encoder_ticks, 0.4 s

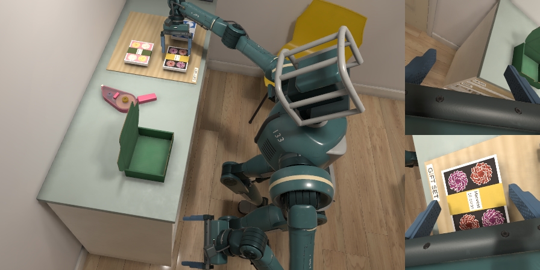R joints 83 50 -62 24 -86 112 -107, 504 -505 75, -7 51 -86, 99 -6 -12, 110. L joints -15 53 51 144 -108 87 37, 364 370 171, 78 -11 -62, 9 -95 29, 110. Torso joints 279. Camera 382 624 1103, -3 -55 -83, -99 -8 9
2991,2612,1342,2317,1069,3320,834,110,1872,2647,2631,3682,818,3039,2474,110,279

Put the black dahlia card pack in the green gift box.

2968,2602,1340,2294,1070,3301,811,110,1872,2647,2631,3682,818,3039,2474,110,279
